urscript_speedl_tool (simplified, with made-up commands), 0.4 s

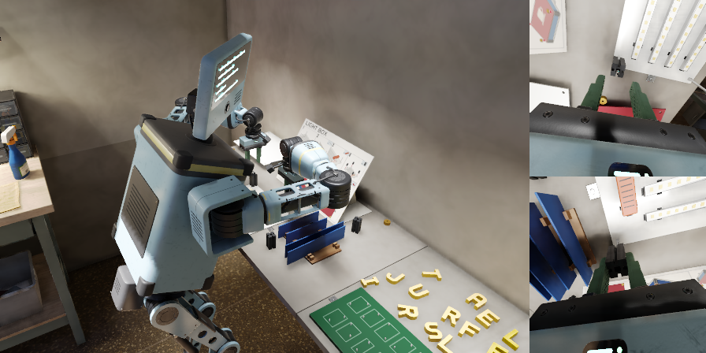R 105 868 1312, 0 100 0, -53 0 85, 27. L -45 852 1554, 0 100 0, -85 0 -52, 41. Base. Camera 1842, 0 51 86, 100 -1 0

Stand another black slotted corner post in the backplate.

right: speedl(in_tool([0.001, 0.000, 0.100, 0.00, 0.00, 0.00]), a=5)
right: rq_move(255)
left: speedl(in_tool([0.000, 0.000, 0.000, 0.00, 0.00, 0.00]), a=5)
left: rq_move(159)
set_base([0.000, 0.000, 0.000])
